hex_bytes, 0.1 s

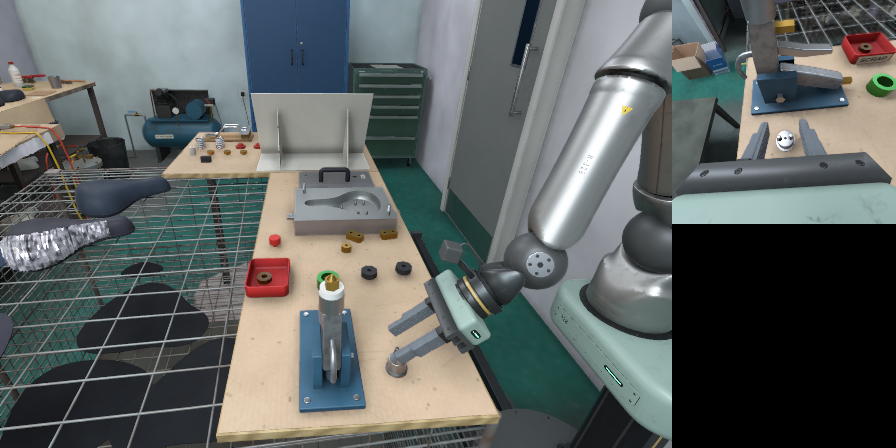R 107 431 403, -75 66 -3, -6 -1 100, 42. Base. Camera 494, 1 49 87, 100 -2 0

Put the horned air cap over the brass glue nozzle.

7C17FE8338008008009D3800800800
